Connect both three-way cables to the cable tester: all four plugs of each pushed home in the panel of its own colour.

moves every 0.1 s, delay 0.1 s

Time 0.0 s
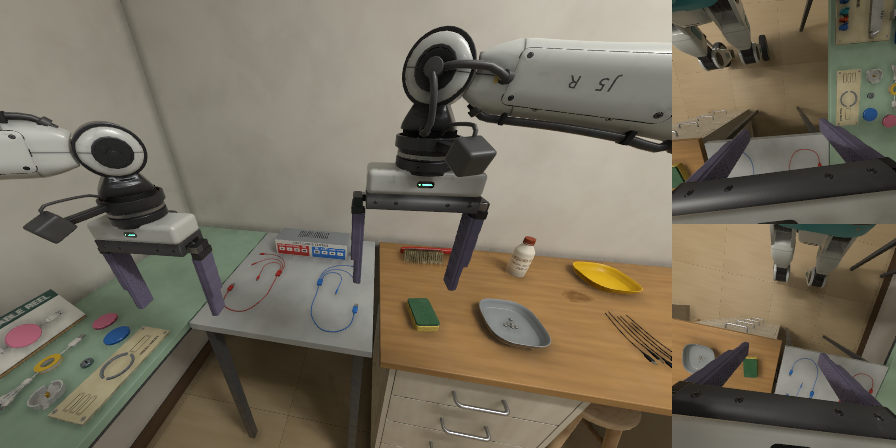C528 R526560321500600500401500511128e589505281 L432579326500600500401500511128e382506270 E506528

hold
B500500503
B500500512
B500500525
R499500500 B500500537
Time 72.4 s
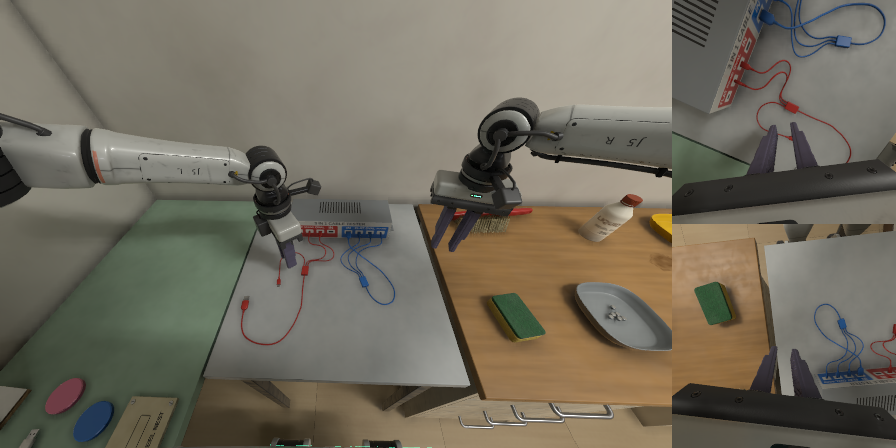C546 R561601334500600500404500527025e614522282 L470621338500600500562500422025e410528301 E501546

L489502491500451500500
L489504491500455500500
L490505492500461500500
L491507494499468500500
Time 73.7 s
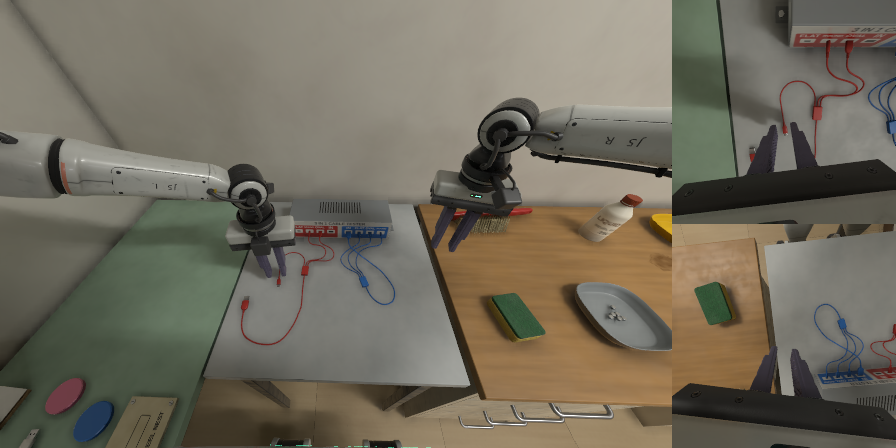C546 R561601334500600500404500527025e614522282 L463626332500600500599500511025e404527298 E501546

L500514498e505503503
L500514499e505503503
L500511500e503504502
L500507500e501504501
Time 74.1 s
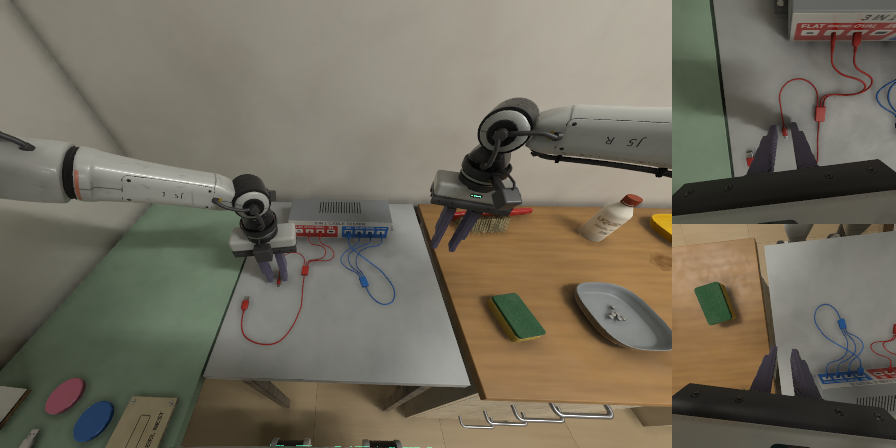C546 R561601334500600500404500527025e614522282 L463631331500600500599500511025e405528299 E501546

Le499504500
hold
L500501500
hold
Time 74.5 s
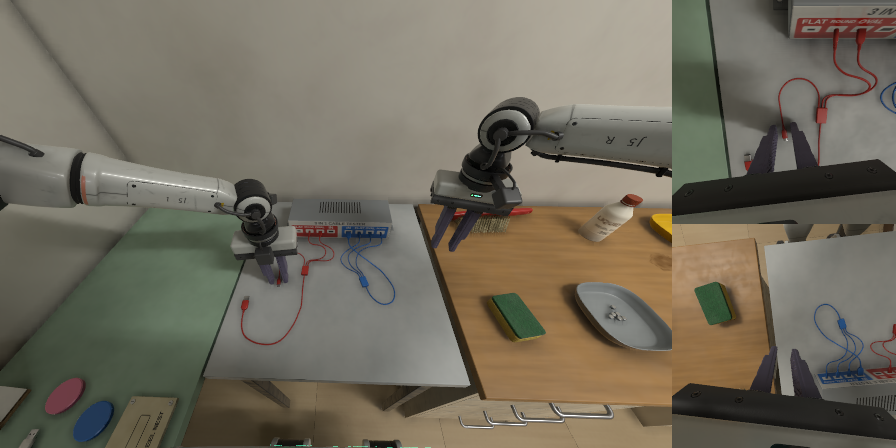C546 R561601334500600500404500527025e614522282 L463633331500600500599500511025e405530299 E501546

L500501500500500500475
hold
hold
hold
hold
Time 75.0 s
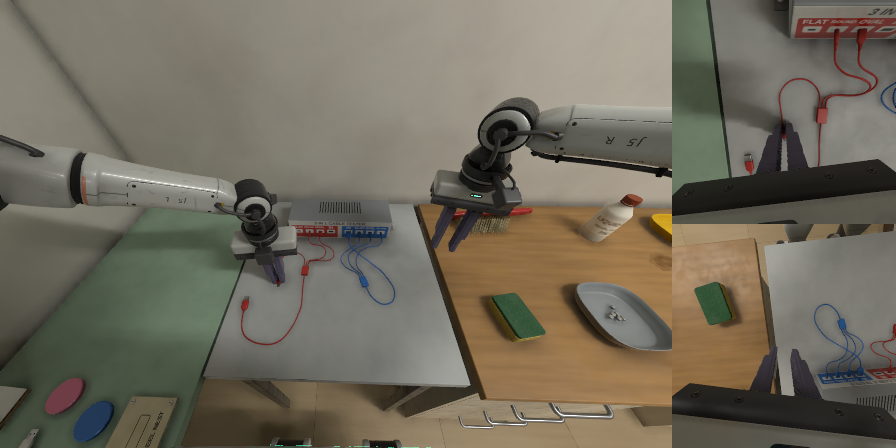C546 R561601334500600500404500527025e614522282 L463633331500600500599500511009e405530299 E501546

L501501500500500500500
L500500500
L500497500
L500493501500501500500
L501489504500508500500
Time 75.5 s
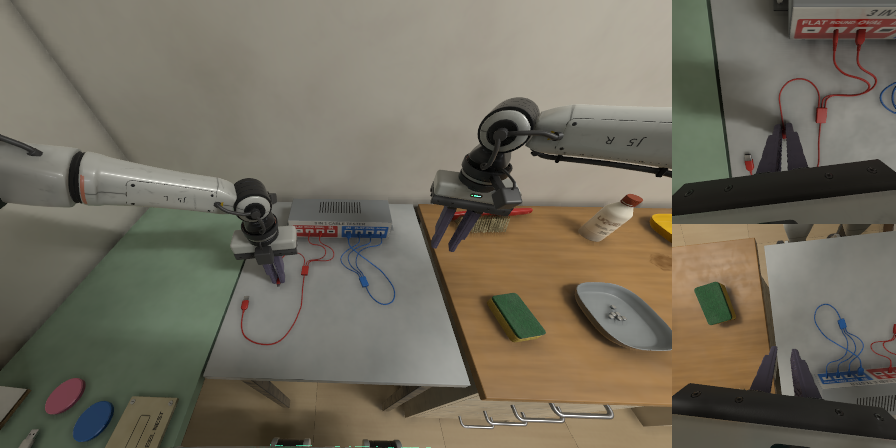C546 R561601334500600500404500527025e614522282 L463632331500600500599500511009e405529299 E501546

L503488507500517500500
L504489510500530500500
L504490512500541500500
L504492513500547500500e507498503
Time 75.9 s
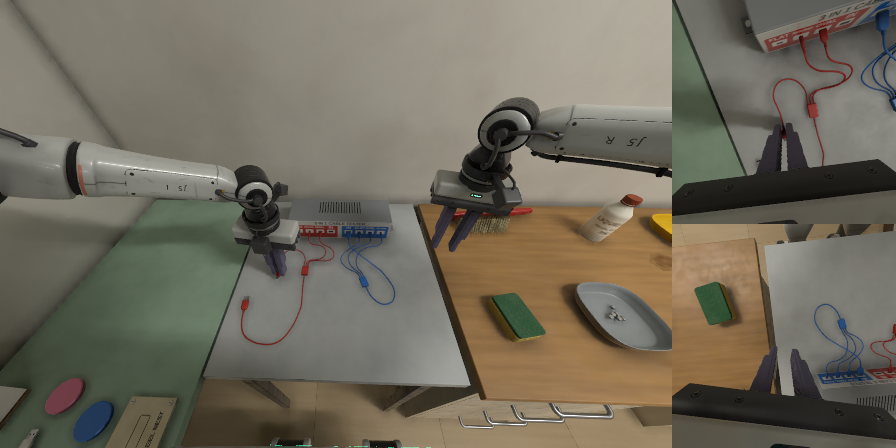C546 R561601334500600500404500527025e614522282 L464627335500600500597500476009e406528299 E501546

L505494513500549500500
L505496512501550500500
L504497511500550500500
L504498511500550500500
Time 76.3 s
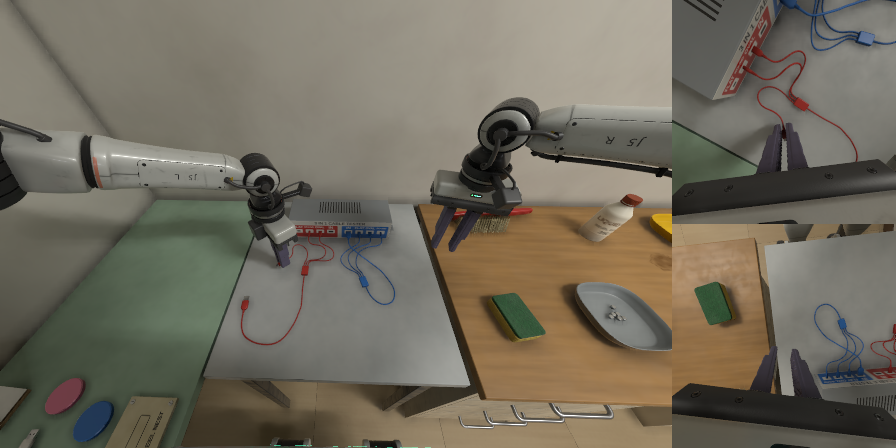C546 R561601334500600500404500527025e614522282 L466625340500600500563500422009e408529301 E501546

L505499511500550500500
L505499511500550500500
L504499511500550500500
L504500511500550500500e508502503
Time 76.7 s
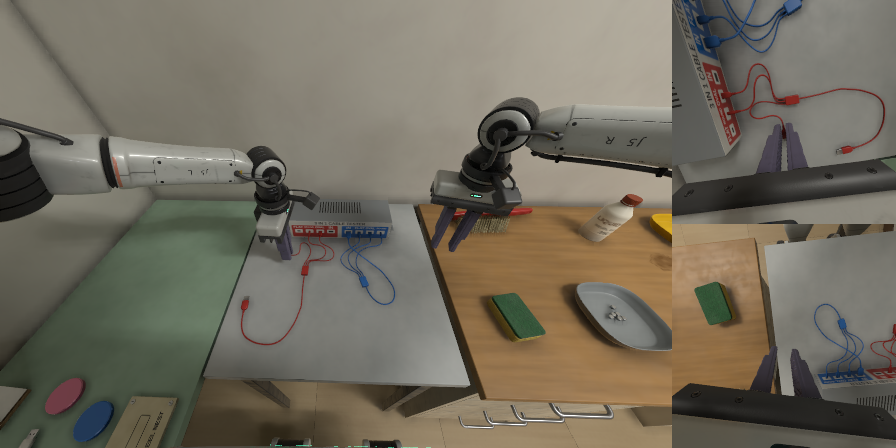C546 R561601334500600500404500527025e614522282 L468624345500600500483500402009e411532302 E501546

L505501511500551500500
L506501513501551500500
L506501513501550500500
L505501514500547500500
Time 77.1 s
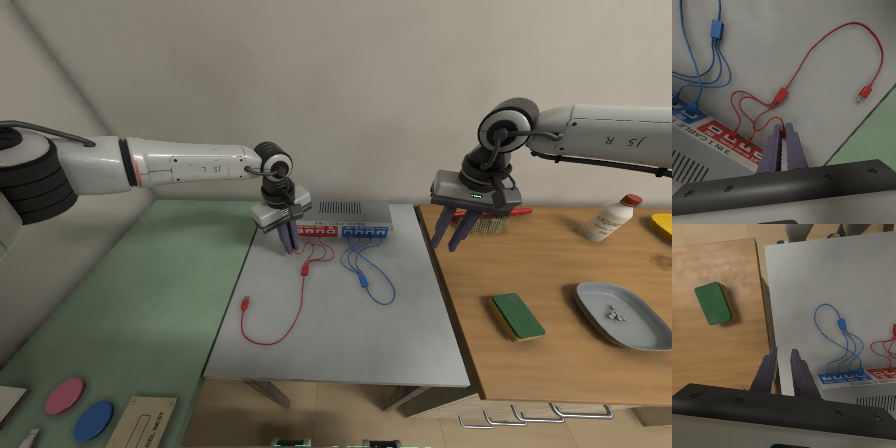C546 R561601334500600500404500527025e614522282 L471625350500600500419500441009e415534304 E501546

L504502514500543500500
L503502515500534500500
L503502516500524500500
L502502514501513500500
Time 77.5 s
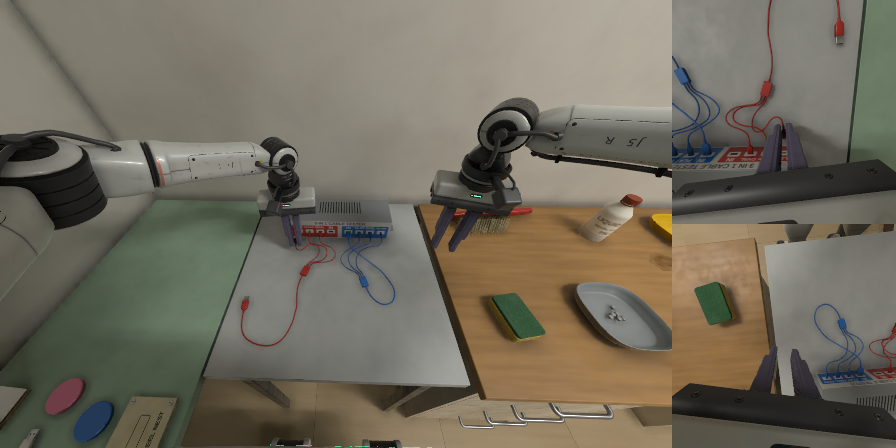C546 R561601334500600500404500527025e614522282 L472625357500600499400500495009e420537305 E501546

L501502511
L500501506
L500500502500500500500
hold
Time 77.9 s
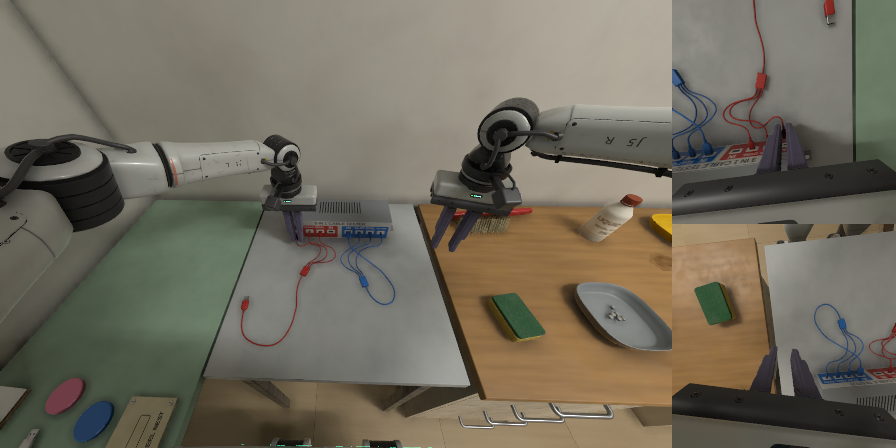C546 R561601334500600500404500527025e614522282 L473626361500600500400500503009e424539306 E501546

hold
L500500502
L500500504
L500500505
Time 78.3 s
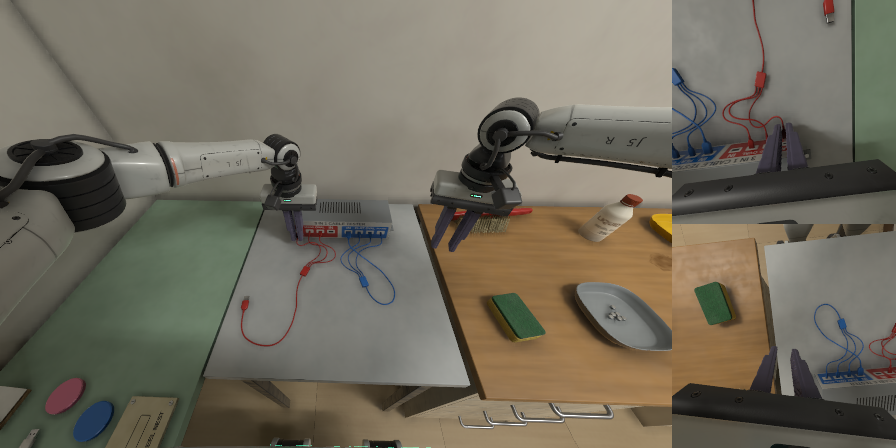C546 R561601334500600500404500527025e614522282 L473626361500600500400500503009e424539306 E501546

L500500505
L500499506501500500500
L500499507502500500500
L500498510503500500500
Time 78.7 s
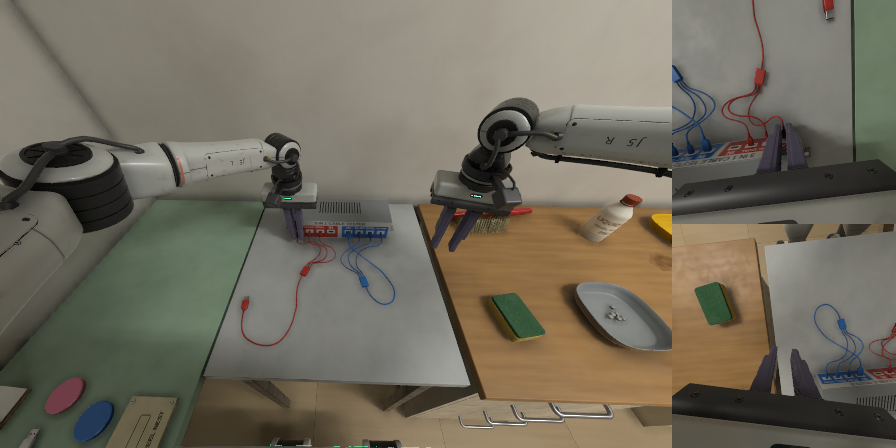C546 R561601334500600500404500527025e614522282 L473626363500600500400500503009e426540307 E501546

L500498512
L499498515504500500500
L499498515
hold
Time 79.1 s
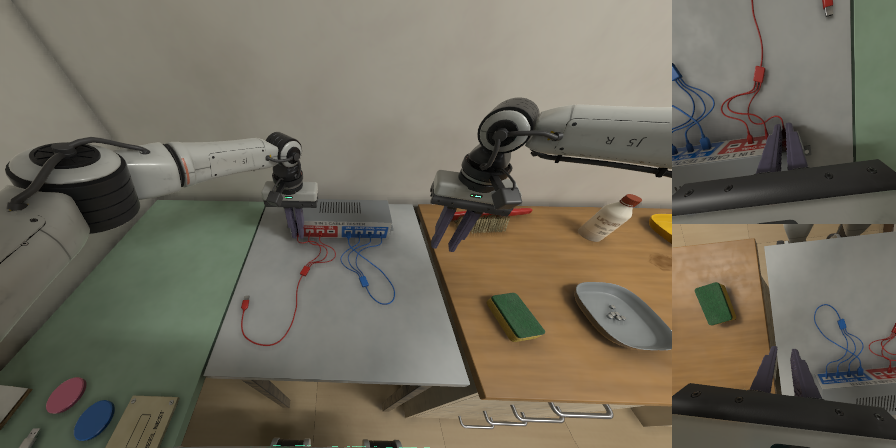C546 R561601334500600500404500527025e614522282 L473626364500600500400500503009e428540307 E501546

hold
L499498508
L499499504502499499500
L500499502
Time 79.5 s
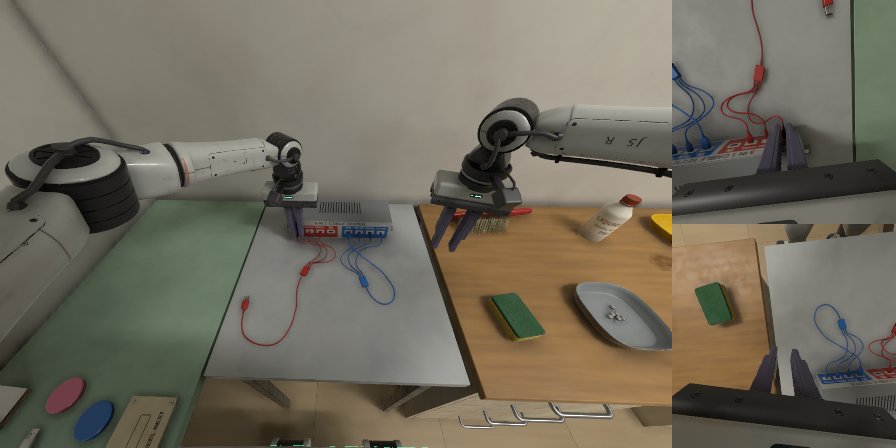C546 R561601334500600500404500527025e614522282 L473626364500600500400500503009e428540307 E501546

L500500500500500500500
L500500499
hold
hold
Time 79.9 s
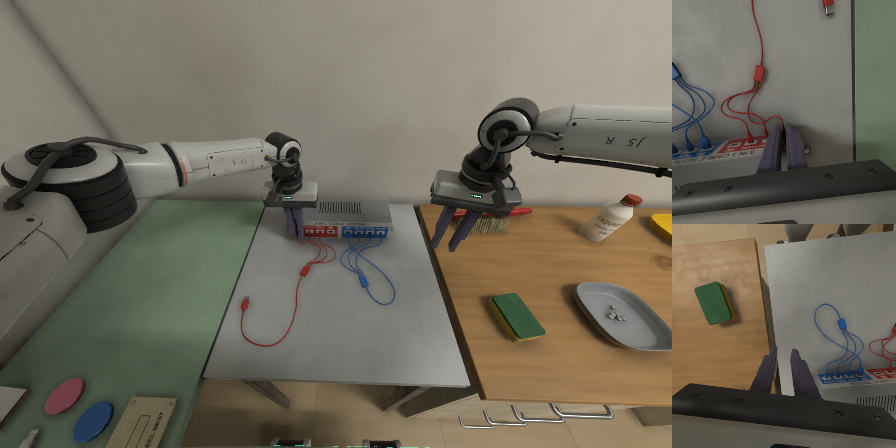C546 R561601334500600500404500527025e614522282 L473626364500600500400500503009e427540307 E501546

L499498505502500500500
L499497510504500500500
L499497514
L499497517505500500500
L498497518
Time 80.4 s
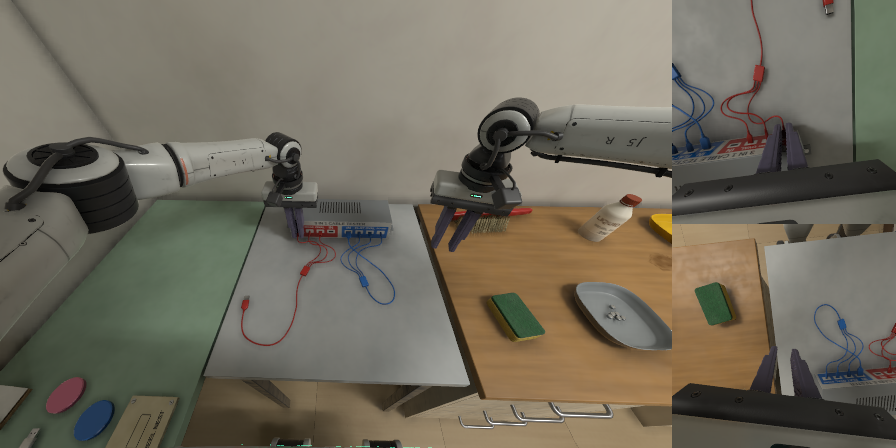C545 R561601334500600500404500527025e614522283 L473626365500600500400500504009e428541307 E501546

L498497516505499499500
L499498509503499500500
L499499503502499500500
L500499500501500500500
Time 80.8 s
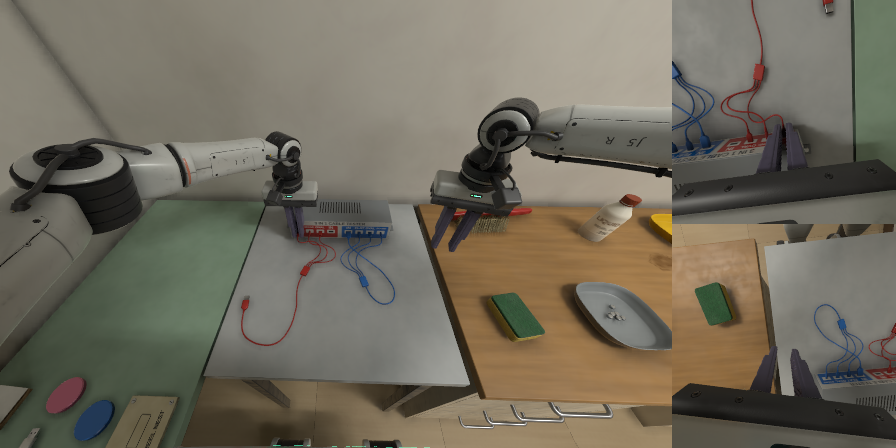C546 R561601334500600500404500527025e614522282 L473626365500600500400500503009e428541307 E501546

L500500498500500500500
L500500497
hold
hold
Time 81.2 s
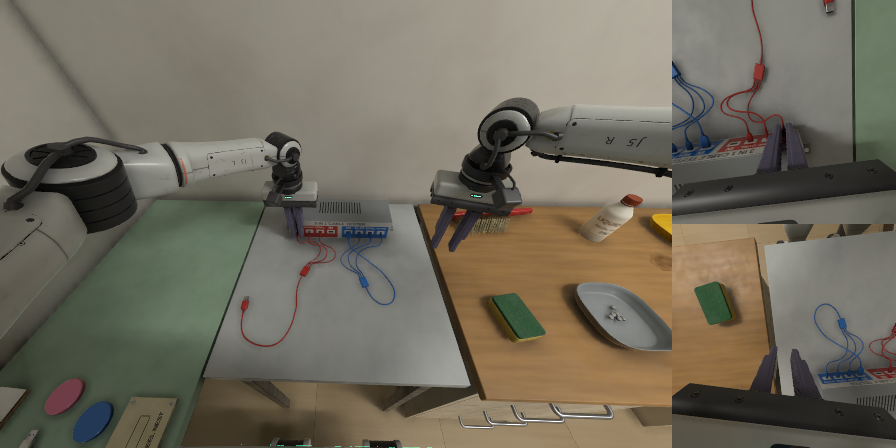C546 R561601334500600500404500527025e614522282 L473626364500600501400500503009e427540307 E501546

L500500497499500500516
hold
hold
hold
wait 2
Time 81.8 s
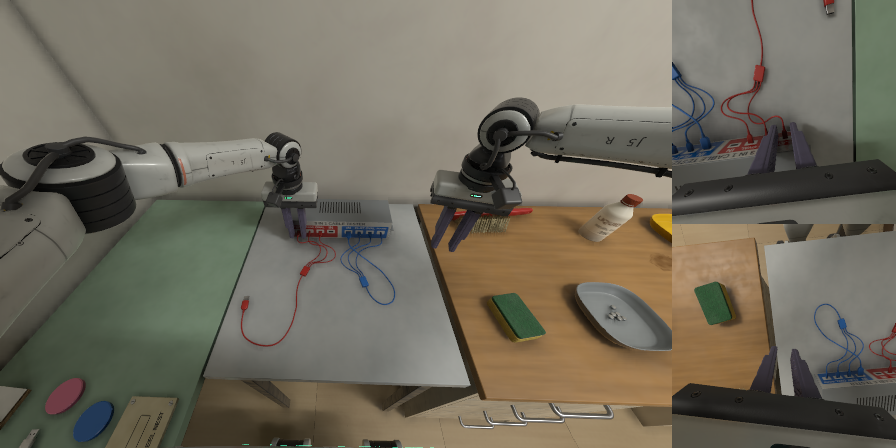C546 R561601334500600500404500527025e614522282 L473626364500600501400500503025e427540307 E501546

hold
hold
hold
L500502493500500500491
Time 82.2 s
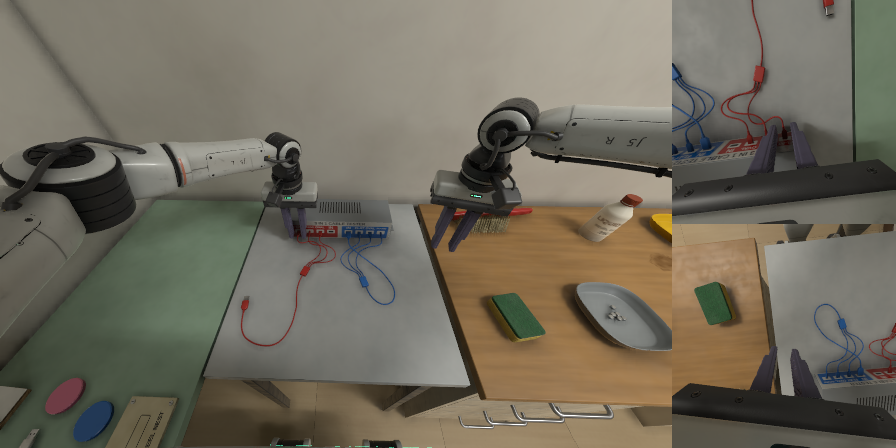C546 R561601334500600500404500527025e614522282 L473626364500600500400500503025e427540307 E501546

L500503486
L499502489e492494499
hold
L500500500499500500500
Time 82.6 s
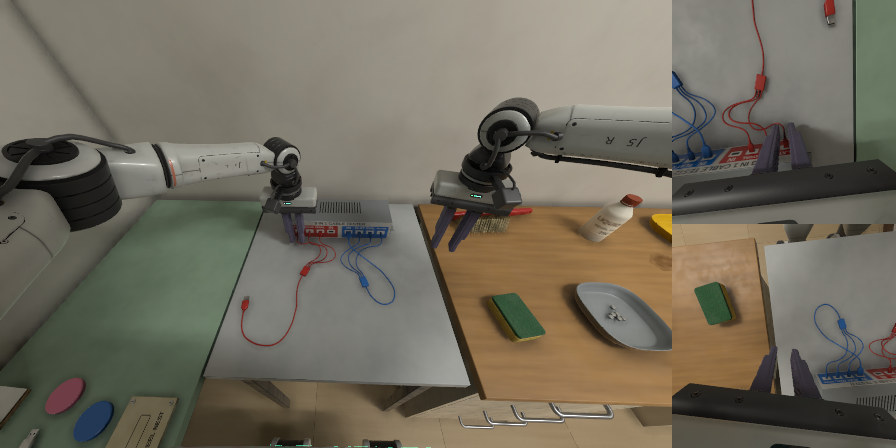C546 R561601334500600500404500527025e614522282 L473627360500600501400500503016e424539306 E501546

hold
hold
hold
L500500500500500500509
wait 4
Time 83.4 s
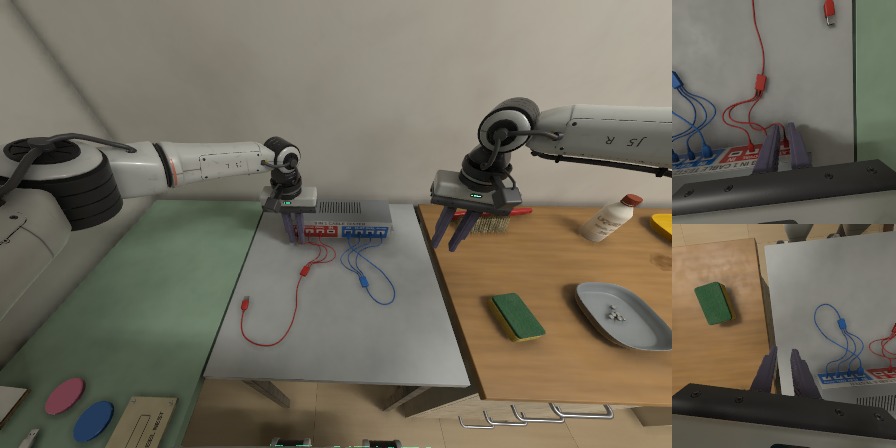C546 R561601334500600500404500527025e614522282 L473627360500600500400500503016e424539306 E501546

hold
L500498499
L500493499
L499489494
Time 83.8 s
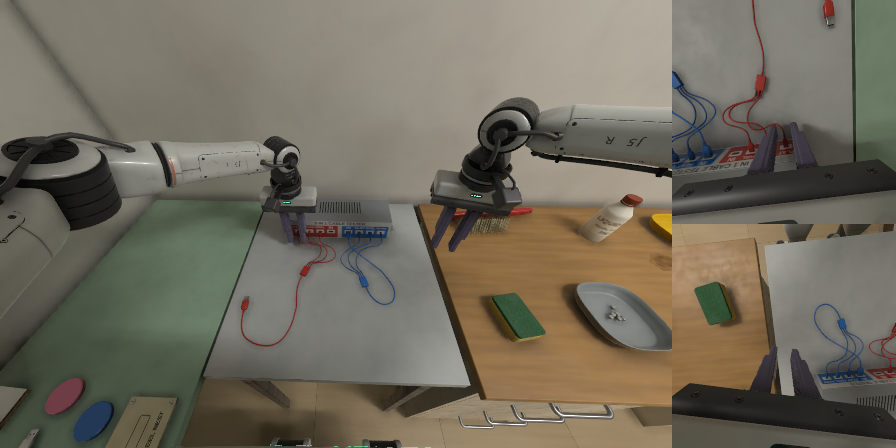C546 R561601334500600500404500527025e614522282 L472626360500600500400500503025e424538306 E501546

L497487482
L490489468500499500500
L481493455500498500500
L473497447499497500500
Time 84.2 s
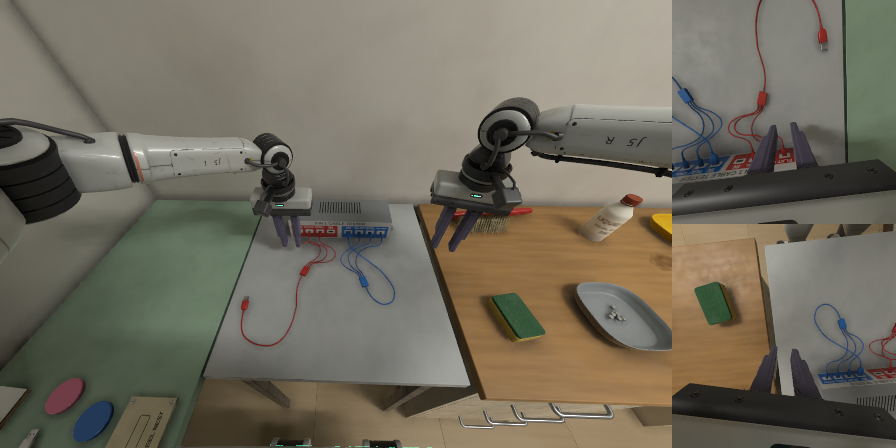C546 R561601334499600500404500527025e614522282 L469621350500600501400500502025e416534304 E501546

L468499446499496500500
L466501448499495500500
L466504451499495500500
L469506458499496500500e467498472
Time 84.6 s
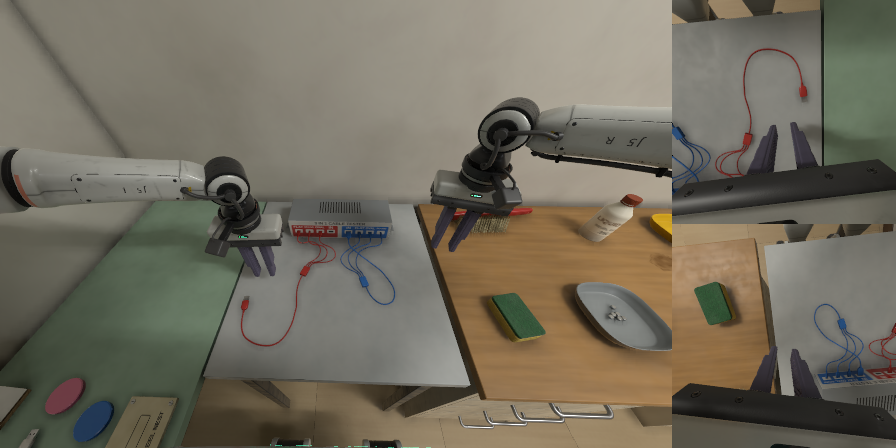C546 R561601334499600500404500527025e614522282 L455621326500600501400500496025e395530293 E501546

L475508467
L483510478499499501500
L490510488499499501500
L496508494
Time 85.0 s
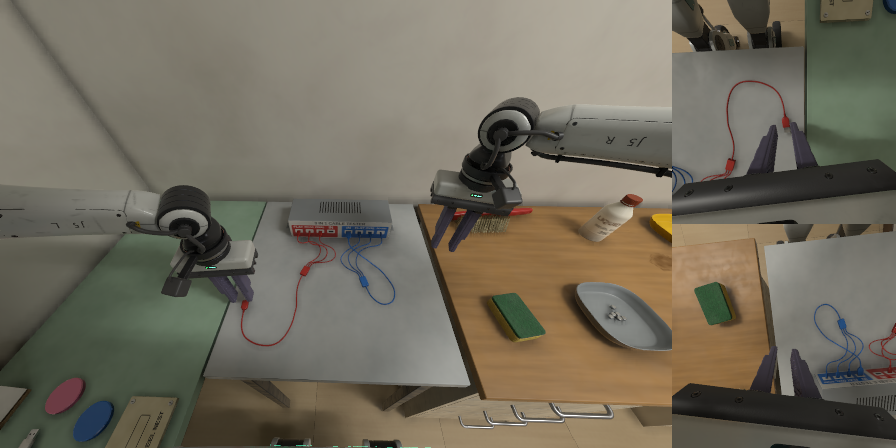C546 R561601334499600500404500527025e614522282 L446624314500600501400500493025e383531283 E501546

hold
hold
hold
L500505499500500500505
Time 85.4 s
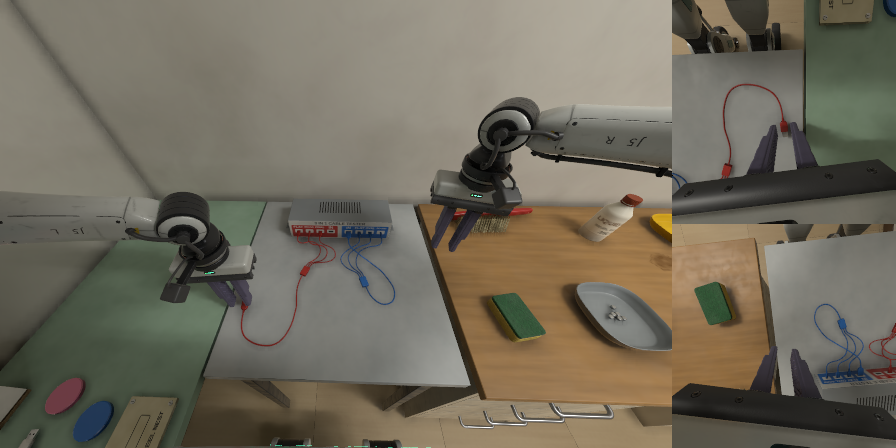C546 R561601334500600500404500527025e614522282 L445626313500600500400500492025e382532282 E501546

L500511498
L500514499500501500500
L500514500
L500511499
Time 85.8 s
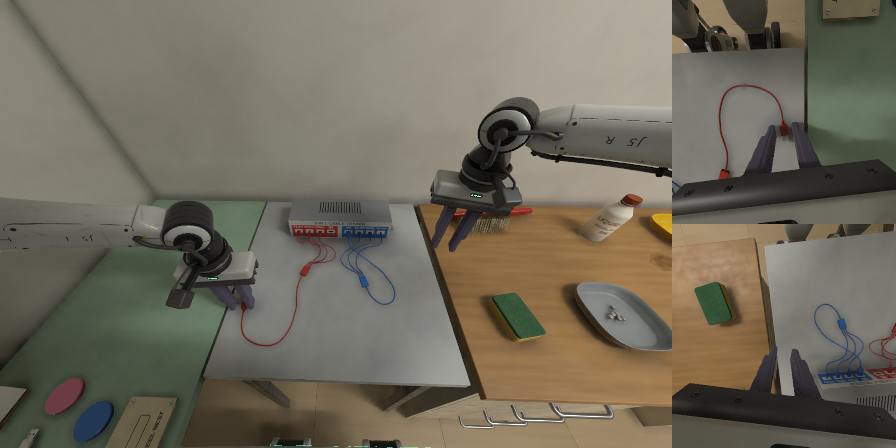C546 R561601334500600500404500527025e614522282 L446630313500600500400500493030e383533283 E501546

L500507500
hold
L500501500
hold
hold
L500500500500500500470
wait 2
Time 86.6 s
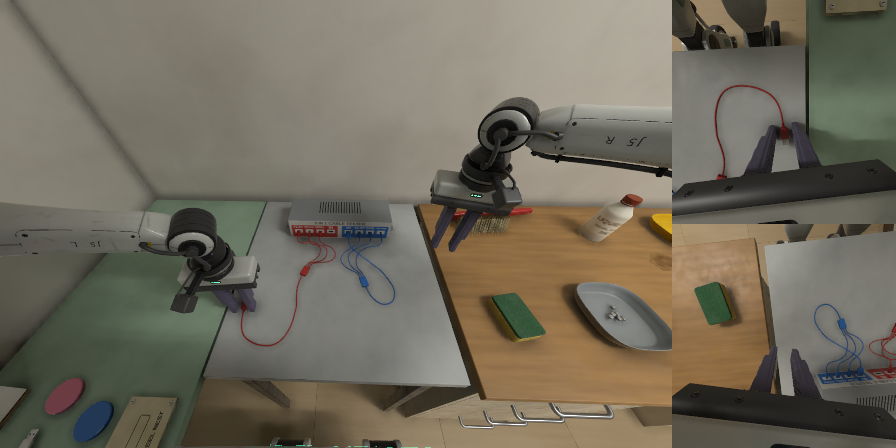C546 R561601334500600500404500527025e614522282 L446633312500600500400500493030e383535283 E501546

hold
hold
hold
L500498500
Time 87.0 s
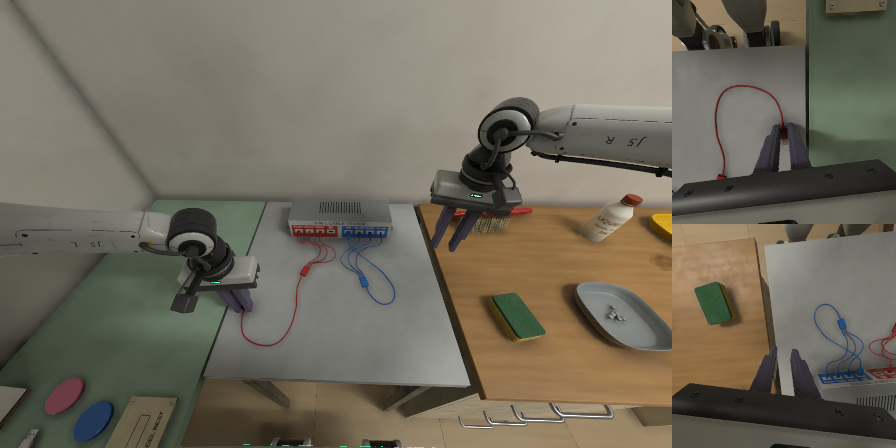C546 R561601334500600500404500527025e614522282 L446633312500600500400500493015e383535283 E501546

L500495500
L504491503
L510488509
L519485518500501500500
